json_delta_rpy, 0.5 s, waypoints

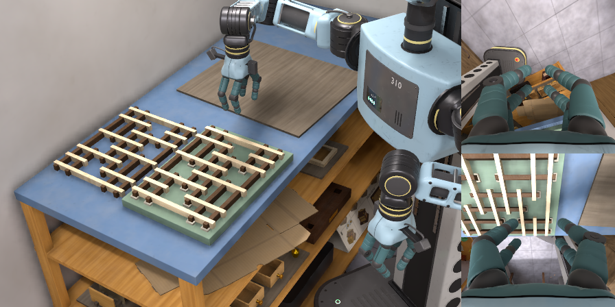R 370 -270 995, 1 1 -100, -86 -51 -1, 59, tips 19 -37 131, 19 37 131, -19 38 131, -19 -38 131. L 342 331 944, 1 -1 -100, 100 5 1, 20, tips 19 18 131, 19 -18 131, -19 -18 131, -19 18 131. Base. Camera 956 1053 1911, -31 -74 -60, -90 42 -6

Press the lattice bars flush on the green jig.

{"right": {"position": {"x": -127.2, "y": -156.4, "z": -1.4}, "rotation": {"roll": -0.2, "pitch": 0.3, "yaw": 0.0}, "grip": 0.53, "thumb": {"thumb_x": 0.0, "thumb_y": -0.2, "thumb_z": 0.0}, "index": {"index_x": 0.0, "index_y": 0.5, "index_z": 0.0}, "middle": {"middle_x": 0.0, "middle_y": 0.9, "middle_z": 0.0}, "ring": {"ring_x": 0.0, "ring_y": -0.4, "ring_z": 0.0}}, "left": {"position": {"x": -0.3, "y": -0.4, "z": 0.3}, "rotation": {"roll": 0.1, "pitch": 0.0, "yaw": 0.0}, "thumb": {"thumb_x": 0.0, "thumb_y": -0.8, "thumb_z": -0.1}, "index": {"index_x": 0.0, "index_y": 0.1, "index_z": -0.1}, "middle": {"middle_x": 0.0, "middle_y": 0.5, "middle_z": -0.1}, "ring": {"ring_x": 0.0, "ring_y": -0.2, "ring_z": -0.1}}}
